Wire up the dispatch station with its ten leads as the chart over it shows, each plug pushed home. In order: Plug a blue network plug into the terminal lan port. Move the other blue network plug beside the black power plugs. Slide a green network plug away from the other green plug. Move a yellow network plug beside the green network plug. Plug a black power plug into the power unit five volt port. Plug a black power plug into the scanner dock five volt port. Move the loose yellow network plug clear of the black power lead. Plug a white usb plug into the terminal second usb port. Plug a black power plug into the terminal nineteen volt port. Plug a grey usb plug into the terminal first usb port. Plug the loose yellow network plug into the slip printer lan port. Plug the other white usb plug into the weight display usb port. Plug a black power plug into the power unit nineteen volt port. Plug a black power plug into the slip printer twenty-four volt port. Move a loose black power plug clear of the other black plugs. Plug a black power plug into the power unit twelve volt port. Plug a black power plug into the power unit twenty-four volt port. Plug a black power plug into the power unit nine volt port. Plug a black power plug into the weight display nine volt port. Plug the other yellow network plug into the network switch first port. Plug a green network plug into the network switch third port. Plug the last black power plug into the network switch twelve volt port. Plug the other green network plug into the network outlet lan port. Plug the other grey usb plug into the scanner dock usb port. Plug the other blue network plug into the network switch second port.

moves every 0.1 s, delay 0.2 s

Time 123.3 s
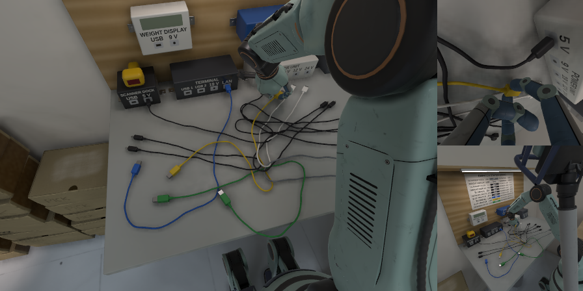C556 R548626385540586532567449553021t500528602i512501645m486503645e539524294 E485556

R500503500
hold
hold
Ri500502498m500502499
Ri510506498m490506498
hold
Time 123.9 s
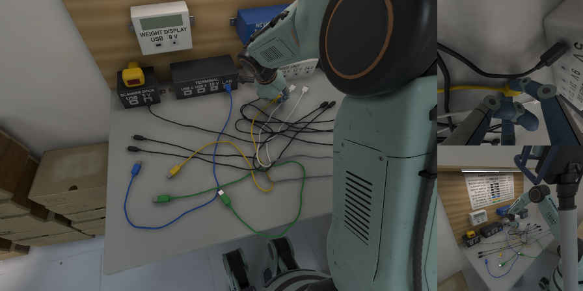C556 R548629385540586532567449554021t500528602i513501645m486503645e539525295 E485556

Ri510505498m490505498
Ri507507502m495505502
Ri502505503m500504503
Ri499504504m502503503
Ri497501502m503501501
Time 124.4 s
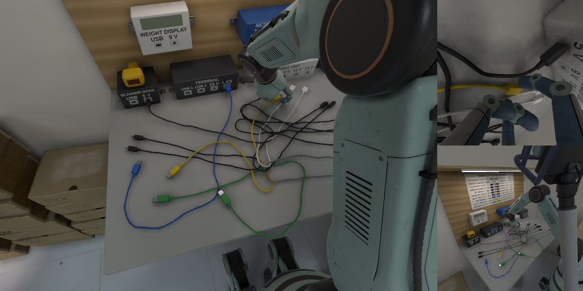C556 R548629385540586532567449554038t500528602i524510643m475510644e539525295 E485556

Rm502500501
hold
hold
R501489500
R503478501500498500500
R511475507499491501500
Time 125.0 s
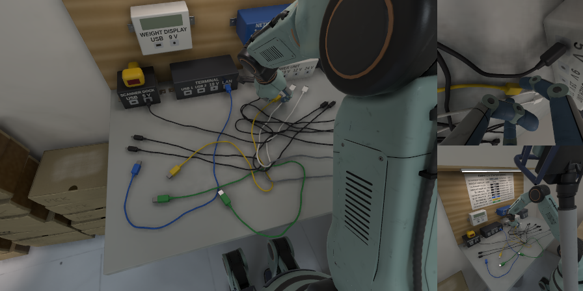C556 R548629385540586532567449554036t500528603i522512646m478512647e539525295 E485556

R521477513498484502500
R528486517497480502500
R529495518498479502500
R524501515499483501500
R516502510500488500500
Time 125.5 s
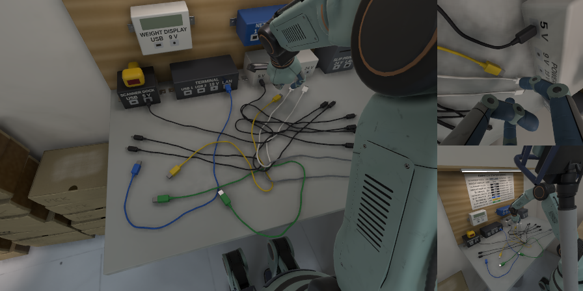C556 R556618390531588537556452567036t500528602i522512646m478512647e544521291 E485556

R508501505501493500500
hold
R500500499500500500500
hold
R500501500
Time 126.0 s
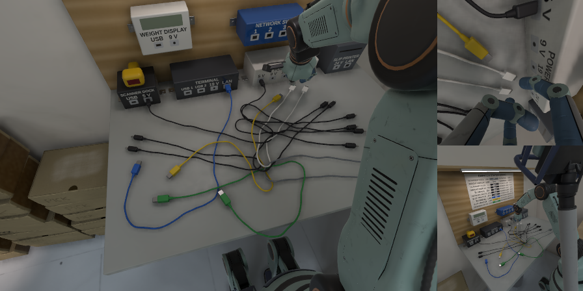C556 R563619395523588542542453577036t500528602i522512646m478512647e547522292 E485556

R500507502500503500500
R500515504500506499500
R500519504501506499500
R501519503501505500500
R501517501
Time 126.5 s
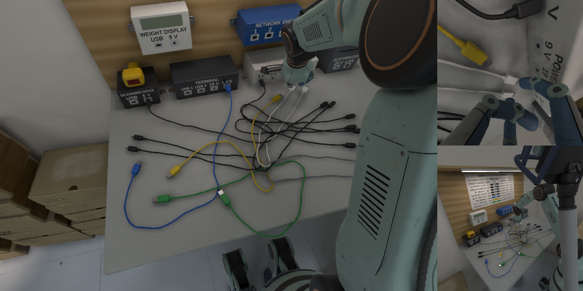C556 R563623395526588540546452575036t500528603i522512646m478512647e547523294 E485556

R500514501
R500508500
hold
hold
R500500500
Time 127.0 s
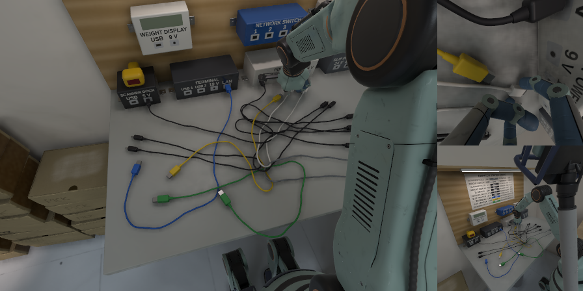C556 R564630396527588540549452573036t500528603i522512646m478512647e547526298 E485556

Ri491495501m508496500
Ri485492496m516491495
Ri484491495m517491494
Ri482490491m518490491
Ri480491489m520491489
Ri480493489m520493489
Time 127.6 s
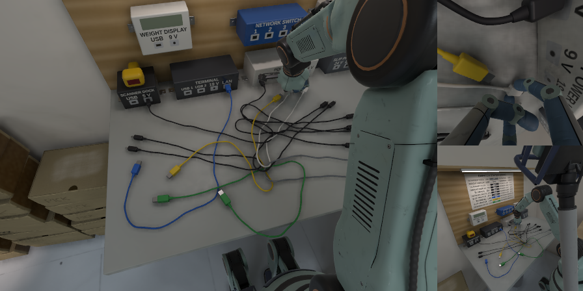C556 R564630396527588540549452573024t500528602i515506646m486506646e547526298 E485556

Ri481496490
Rm520496490
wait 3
R499491499
R495481496499499500500
R483477487499493500500
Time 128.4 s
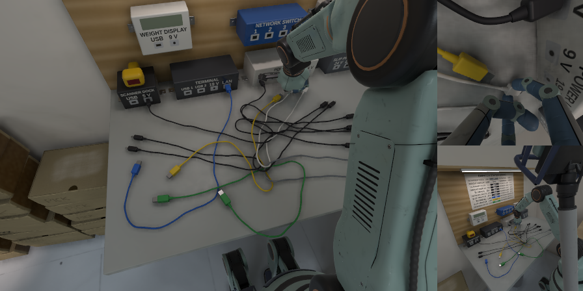C556 R564630396527588540549452573022t500528602i514503645m486503645e547526298 E485556

R470479478498488501500
R461483471498485501500
R457487469498483501500
R453489472498481501500
R449491477499480501500
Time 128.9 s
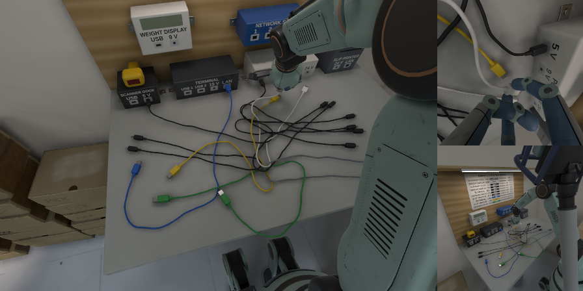C556 R550619386519589542535454582022t500528603i514503645m486503645e545519287 E485556

R448493485500481501500
R445495491500481502500
R444497496500481501500
R443498501501481501500
R447499504502482501500
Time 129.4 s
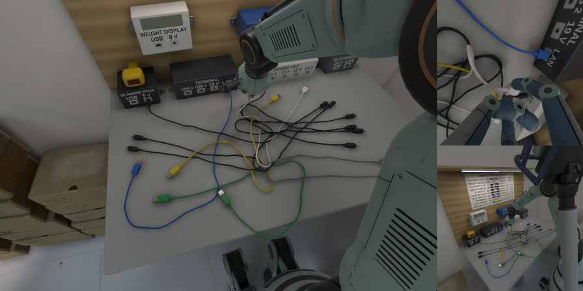C556 R521615376502589546504454589022t500528602i514503645m486503645e542514276 E485556

R452499506503484501500
R463499506503488501500
R474500504502491501500
R487500502
hold
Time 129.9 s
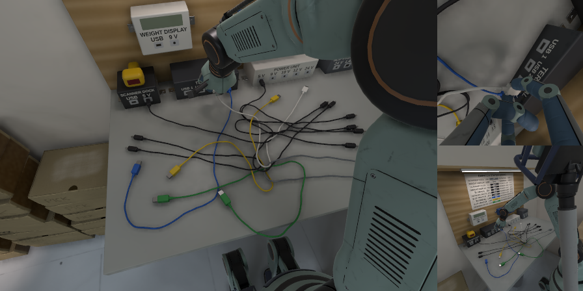C556 R496614378489587548480451585022t500528603i515502645m486503645e537516280 E485556

hold
hold
R495508500
R490517500501500500500
R487522501502501501500
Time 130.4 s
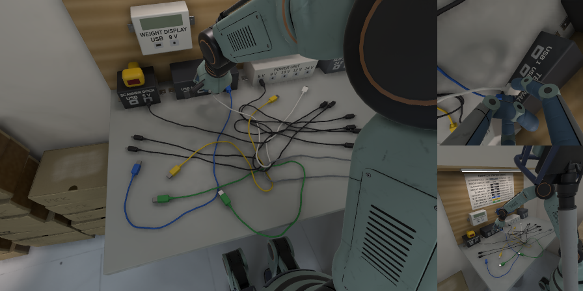C556 R494614379487587548478450584022t500528602i515502645m486503645e536517281 E485556

R487522502
R490515505
R493508509501501500500
R497503507
R499501502
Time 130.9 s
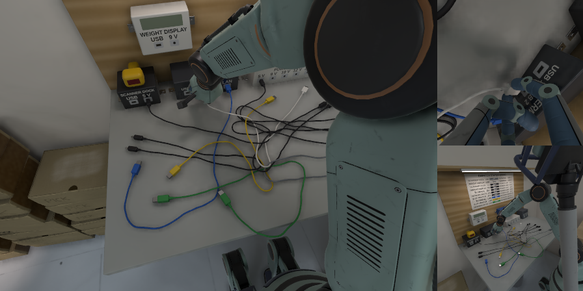C556 R488624380487586550479449583022t500528603i514502645m486503645e532521286 E485556

hold
hold
R500499500501501501500
R500499500503502501500
R499499501
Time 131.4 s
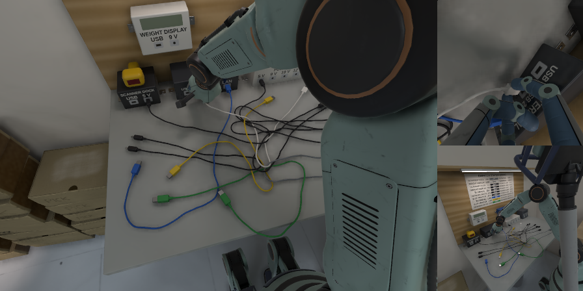C556 R487624382487585550480448583022t500528602i514502645m486503645e531522288 E485556

hold
R499500503
R499500503
R499500503
R499500503
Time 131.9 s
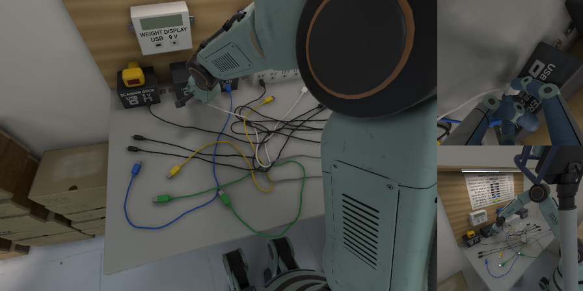C556 R487624382487584553482446582022t500528603i514502645m486503645e531521287 E485556

R499500503
R499500504
R499501504
R499501504
R498500505
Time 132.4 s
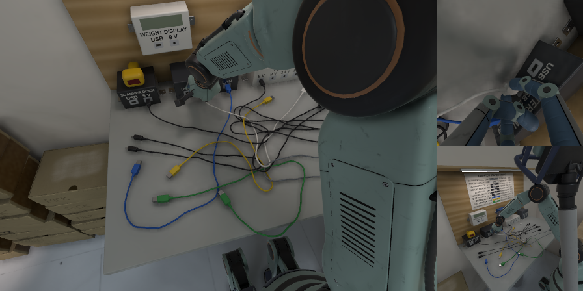C556 R486624384487584553482446582022t500528602i514499644m485501645e530522288 E485556

R498500505
R498500506
R498500506
R498502506
R498505506
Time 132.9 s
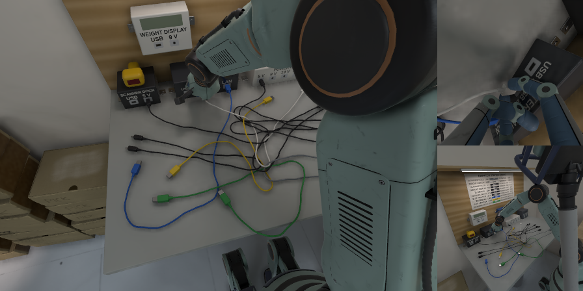C556 R486623385487584553482446582022t500528603i513497642m485498644e530523289 E485556

R498502507
R498499507
R498500506
R498504505
R498504506
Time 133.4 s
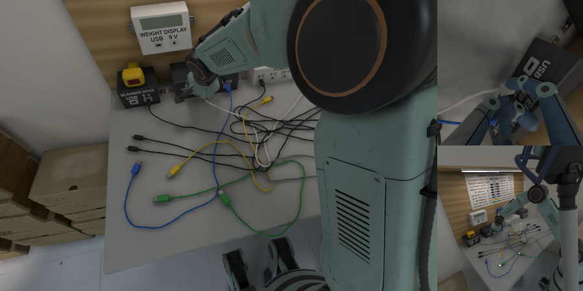C556 R486624386487584552482446582023t500528602i513495642m485496643e530523290 E485556

R498501506
hold
hold
hold
hold
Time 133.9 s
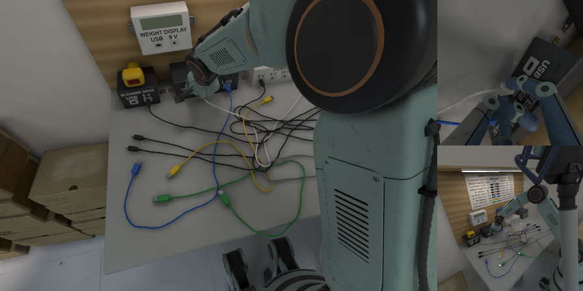C556 R486624387487584552482446582023t500528603i513494641m485496643e529523290 E485556

R497501505
hold
R497503505
R497504504
R498502504
R498500504
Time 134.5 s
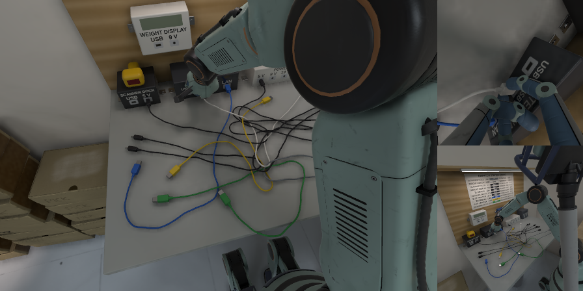C556 R485624387488584553482446582023t500528602i513495642m485496643e529524291 E485556

R499501503
R499503503
hold
R498501504
hold
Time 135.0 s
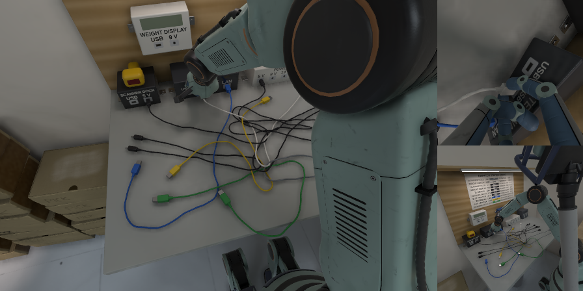C556 R485624387487584553482446582022t500528603i513495642m485496643e529524291 E485556

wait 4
R498501505
hold
hold
R499501504
R500501500
R501501495
hold
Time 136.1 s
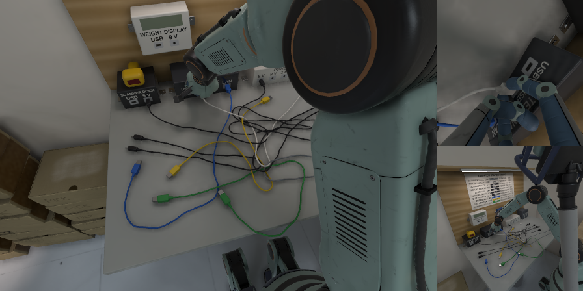C556 R485624387488584553482446582023t500528603i513495642m485495643e529524291 E485556

R500501498
hold
hold
Ri501503499m501503498
Ri510506498m490506498
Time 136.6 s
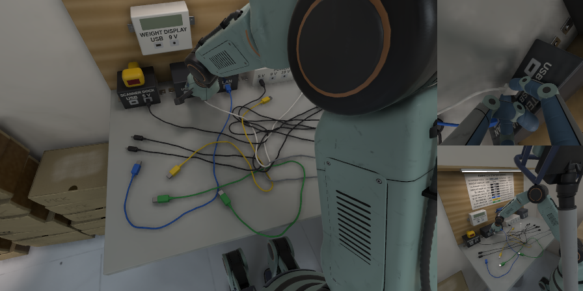C556 R486624385487584553482446582022t500528602i513500644m485500645e530523289 E485556

hold
Ri510505498m490505498
Rt500500499i507506502m494506502
Ri502506504m500505503
Ri498505504m503504503
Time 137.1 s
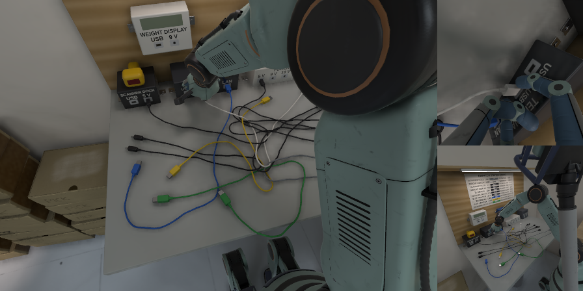C556 R486624385487584553482446582034t500528603i522505642m476506643e530523289 E485556

Ri496503503m504502502
Rm503501501
Rt500500501i496502502m502501501
Ri496503501
Ri496504501
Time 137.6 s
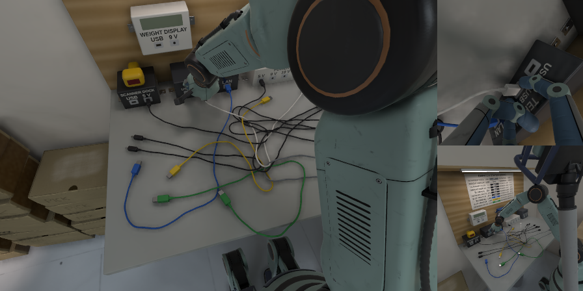C556 R486624385487584553482446582036t500528602i522511646m478512646e530523289 E485556

R500499500
R504491493i500505500
R510484486499502501500i503505499
R527484483497509501500i504500499
R543487484495515501500i502498500
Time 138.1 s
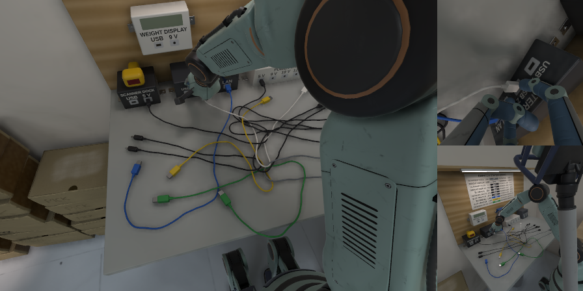C556 R487622383487584553482446582035t500528602i519515647m478512647e531522288 E485556

R553491486494519501500i501497500
R558494488494521500500
R560496490494523499500
R560497492495523499500
R560498494496523499500
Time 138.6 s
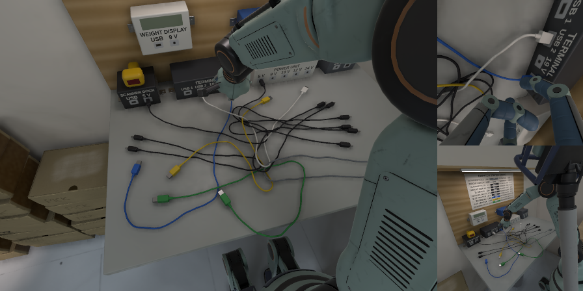C556 R509616376499588548506452588036t500528603i522513647m478512647e539515278 E485556

R562499496497524499500
R561501499498524498500
R561502502499523497500
R562504504500524496500
R562505506502524496500
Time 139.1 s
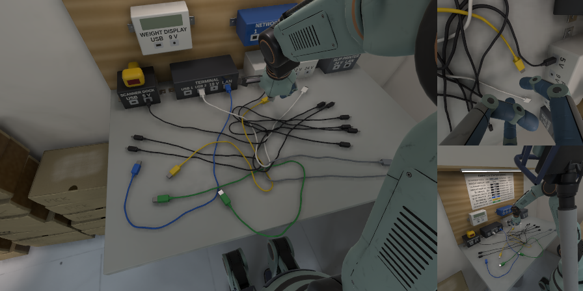C556 R546616373520591537546458578036t500528603i522513646m478512647e544513276 E485556

R559505507503522496500
R553504507503520496500
R541505505502516496500
R530504504502511497500
R516502503501505498500
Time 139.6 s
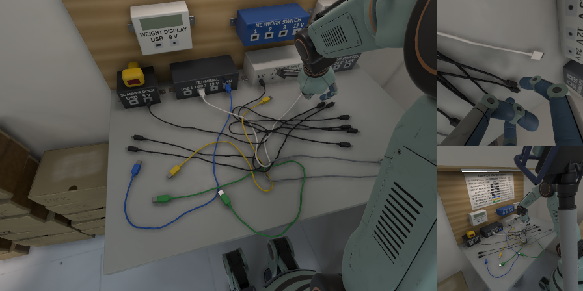C556 R577618376538588529570452553036t500528602i522513646m478512647e548516283 E485556

R505500501
hold
hold
R493507499501501499500
R485514498
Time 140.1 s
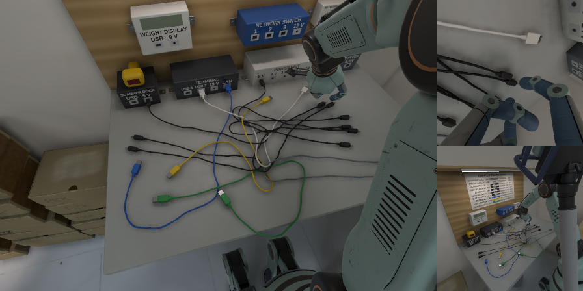C556 R583619376542587527573450548036t500528602i522513646m478512647e549518286 E485556

R481518497501500498500
R482519497502500498500
R488520498
R495518499
R499510500
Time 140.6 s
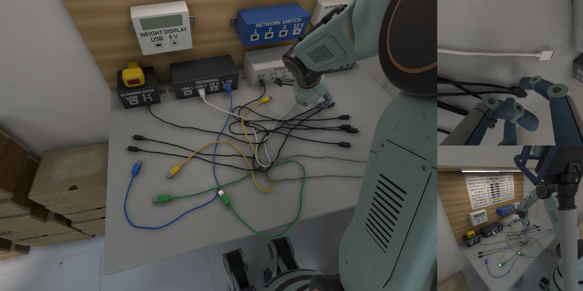C556 R575627375544585529572447546036t500528603i522513646m478512647e547519288 E485556

R501503499
R504500494
R507500489
R508500487
R508500488
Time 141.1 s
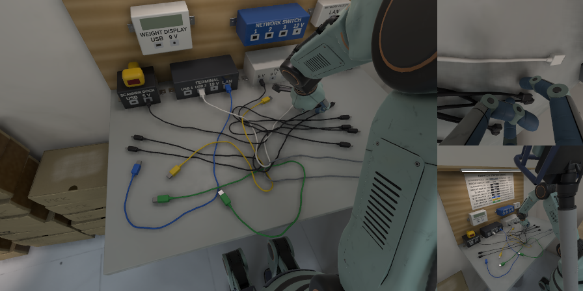C556 R575631373544585529572448546036t500528602i522513646m479512647e547520290 E485556

R505500493
R502500499
R501499508
R503498516
R508499515
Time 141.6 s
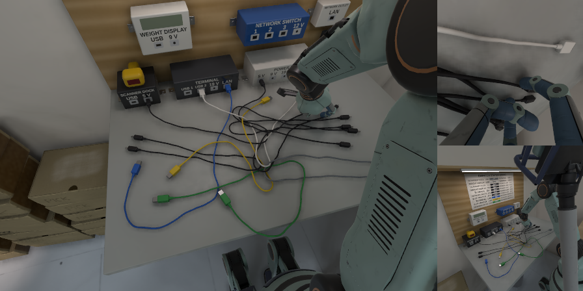C556 R578630370544585529572448546036t500528602i522513646m479512647e548518287 E485556

R512500509
R511499505
R508499505
hold
hold
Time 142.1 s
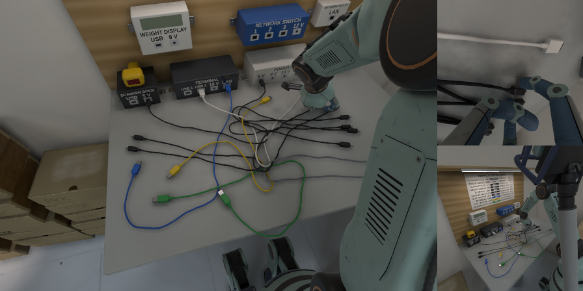C556 R583630376544585528572448546036t500528603i522513646m479512647e549521291 E485556

hold
R500500500
Ri492495500m509495500
Ri485491496m516491495
Ri484491495m517490494
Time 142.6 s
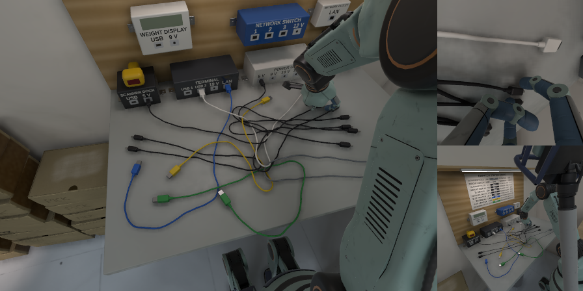C556 R583630376544585529572448546036t500528603i522512646m479512647e549521291 E485556

Ri483491493m516491492
Ri482492491m519492490
Rm520495489
Ri483495491
Rm519497490
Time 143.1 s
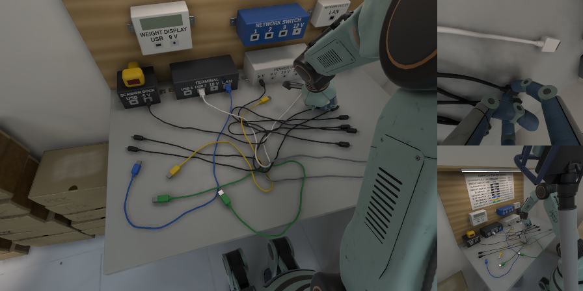C556 R583630376544585529572448546019t500528603i512503645m488501645e549521291 E485556

Rt500500499
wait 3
R500491500
R500481500
R500477499
R499480500
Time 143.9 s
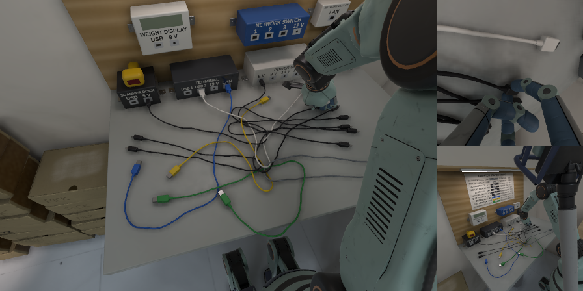C556 R583628376544585529572448546019t500528602i512503645m489501645e549520290 E485556

R500488500
hold
hold
hold
R491497496499495501500
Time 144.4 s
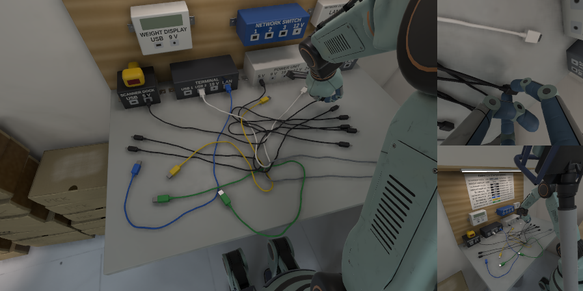C556 R583620376544585529572448546019t500528602i512502645m489500644e549518286 E485556

R481493492499489502500
R471489487500484503500
R464488484500480504500
R460487482501477504500
R459486482502476504500
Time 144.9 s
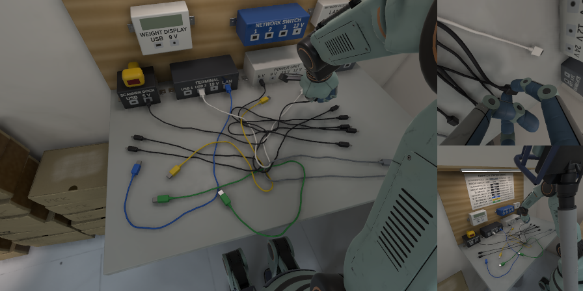C556 R574617372535586536564450559019t500528602i512503645m489500644e548515279 E485556

R457486482503475503500
R457487483503476502500
R453492487503476501500
R448498494502475500500
R447504505500476499500
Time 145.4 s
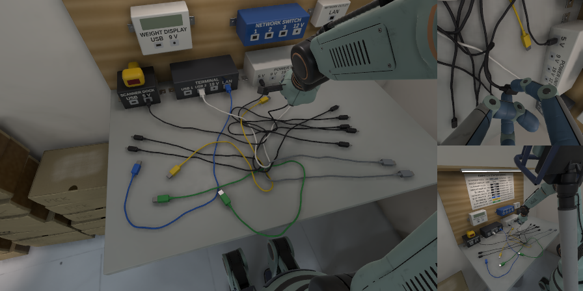C556 R553610364515586549538449577019t500528602i512503645m489500644e547508260 E485556

R446508514499477498500
R449510523499478498500
R452509529499479498500
R455508531500480498500
R461507530501482498500
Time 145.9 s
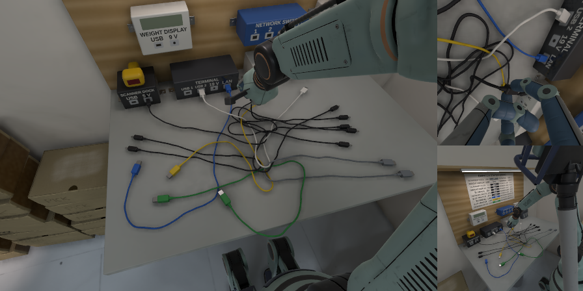C556 R522612369494585552497448585019t500528602i512502645m489500644e546509265 E485556

R469506525501485499500
R479504518501489499500
R489502509
hold
R500500500501500501500
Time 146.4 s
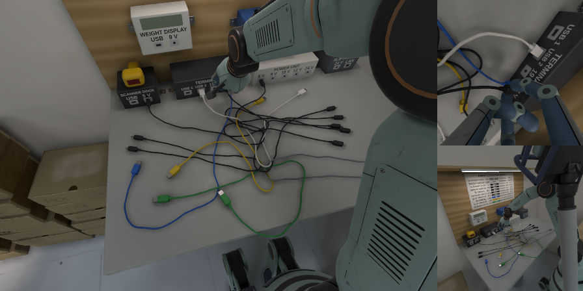C556 R505615382484585550473448581019t500528602i512502645m489500644e540516280 E485556

hold
hold
hold
hold
hold
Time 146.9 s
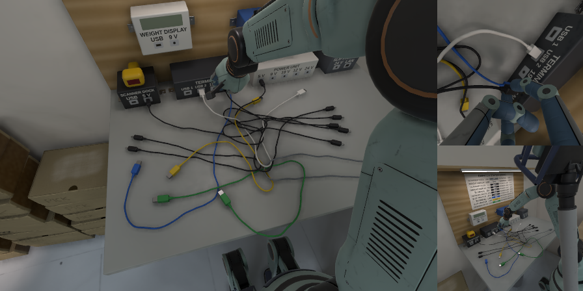C556 R505615382483585550473447580019t500528602i512502645m489500644e540516280 E485556

R495507500
R490514501
R487519502501500500500
R486520503
R489514506
R493507509
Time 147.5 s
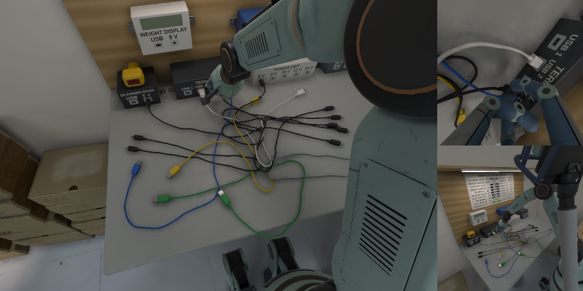C556 R501621383483584551473446580019t500528602i512502645m489500644e538518284 E485556

R497503506
hold
hold
hold
R500500501503502501500
R499500502504504502500
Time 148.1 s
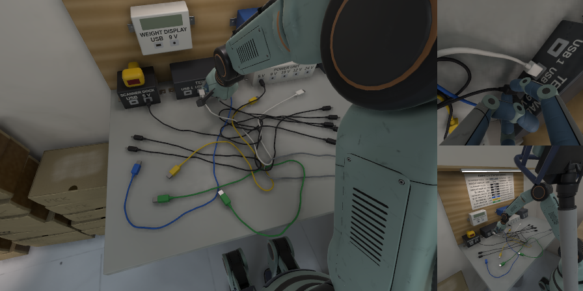C556 R498624385483584551473446580019t500528602i512501645m489500644e536520288 E485556

R499500501503503502500
R499500501
R499500502
R499500503
R499500503
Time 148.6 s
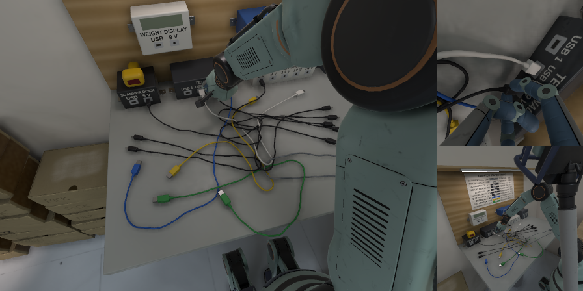C556 R498624386483582555477442578019t500528602i512501645m489500644e535520287 E485556

R499500503
R499500504
R499500504
R499501504
R499501505
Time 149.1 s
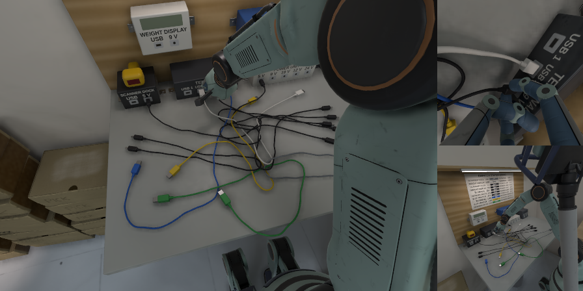C556 R497624387483582555477442578019t500528602i512500644m488499644e535521288 E485556

R498500505
R498501505
R498502505498500505500
R499502506497499510500
R499501506498499511500
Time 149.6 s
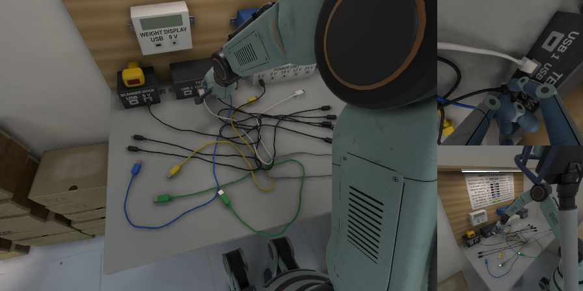C556 R497624388483582555477442578019t500528602i512497643m488496643e535521289 E485556

R498500506500500502500
R497501506502500492500
R497501506504500488500
R496500507505501485500
R497500508504501487500
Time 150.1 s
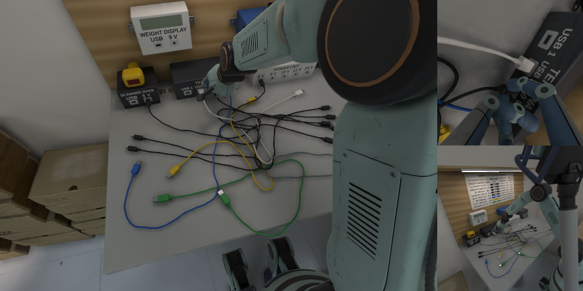C556 R497624389479582553479443580020t500528602i511496642m488495643e535522290 E485556

R498501507501500498500
R500501505498500510500
R500499505499500510500
R499500505
hold
